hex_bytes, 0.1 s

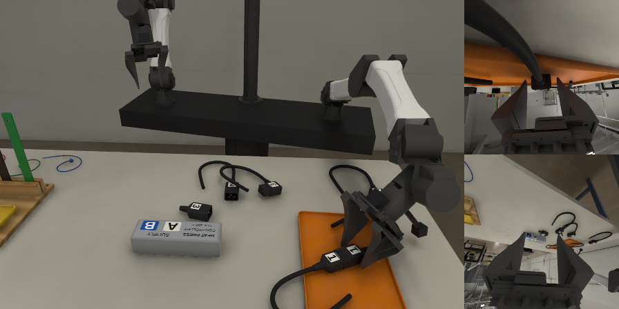R -239 324 988, 19 84 -51, 94 -1 34, 62. L 241 516 513, -71 66 -26, 36 2 -93, 58. Camera 539, 0 49 87, 100 1 0

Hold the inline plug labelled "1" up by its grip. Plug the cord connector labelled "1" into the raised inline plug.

8008008008008008002C48008008008008008003B8
